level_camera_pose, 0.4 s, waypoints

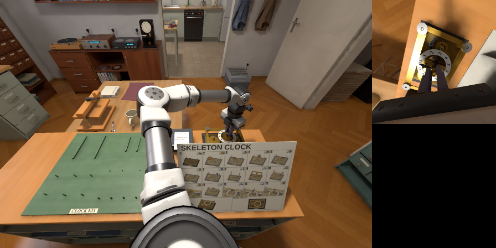R 222 555 491, 1 100 0, 58 0 -82, 13. Base. Camera 663, 0 71 70, 100 0 0
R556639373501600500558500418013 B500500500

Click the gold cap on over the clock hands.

R556639373501600500558500418028
